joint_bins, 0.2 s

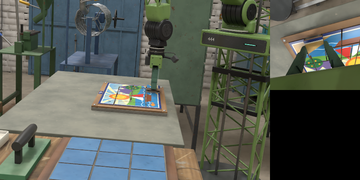R joints 8 54 136 -1 -10 -136, 606 -75 28, 0 0 -100, 78 63 0, 54. Torso joints 816. Base. Camera 1869 879 391, -75 -62 -24, -65 75 8

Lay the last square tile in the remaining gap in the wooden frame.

128 130 128 128 126 128 105 128 128 128 128
